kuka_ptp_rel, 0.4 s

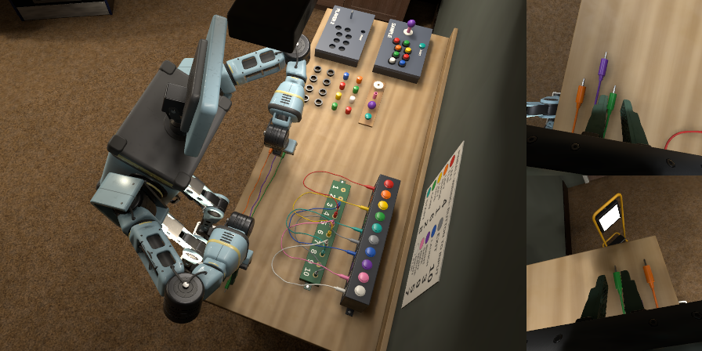R joints 133 39 -122 132 -95 104 0, 363 -292 51, 0 -62 -79, -100 0 0, 21. L joints 135 41 -118 134 -92 91 -1, 361 245 50, 2 38 -93, 100 -1 1, 20. Torso joints 401. Base. Camera 612 -593 1396, -18 45 -87, 93 36 -1

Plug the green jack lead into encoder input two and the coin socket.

R: PTP_REL {A1 -1.35, A2 0.02, A3 -0.85, A4 -0.25, A5 -1.70, A6 -0.66, A7 0.38}
L: PTP_REL {A1 -1.07, A2 -0.46, A3 -1.16, A4 -0.34, A5 -1.61, A6 -0.99, A7 0.49}
